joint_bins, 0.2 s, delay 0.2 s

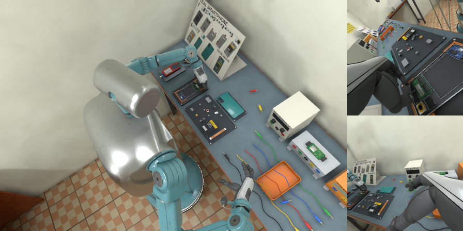R joints -29 29 56 132 105 -82 15, 268 -325 226, 0 82 -57, 100 0 0, 96, tips 15 -12 123, 21 106 124, 4 106 125. L joints 41 36 -38 79 82 -78 -71, 473 213 23, 0 0 -100, 1 100 0, 1, tips 18 -34 106, 18 -56 108, 7 -44 65. Torso joints 330. Base. Camera 98 -472 1224, 10 46 -88, 84 -52 -17

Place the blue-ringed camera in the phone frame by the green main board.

128 128 128 128 128 128 128 255 128 128 128 128 128 128 128 128 128 128 127 127 125 128 129 125 0 128 128 128 128 128 128 128 128 128 128 128 128 128
